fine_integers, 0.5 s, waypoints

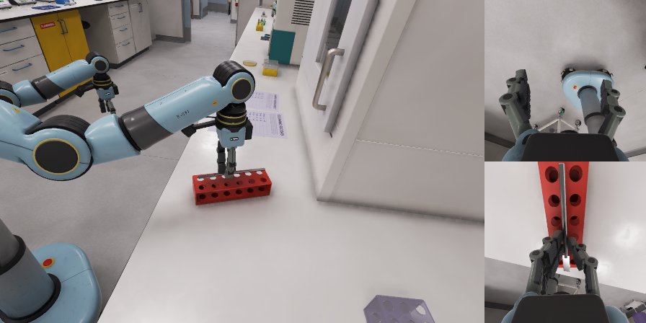R 591 -458 971, 1 0 -100, -40 -92 -1, 7. L 501 241 823, 0 0 -100, 0 -100 0, 104. Camera 288 -827 1373, 55 58 -61, 77 -63 9
59111,-45827,97077,-30714,6409,-137,670,50078,24110,82345,31415,9,-7,10399

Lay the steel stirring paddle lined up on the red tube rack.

58889,-46039,96553,-30749,6437,-29,0,50081,24141,82324,31416,8,-2,10400
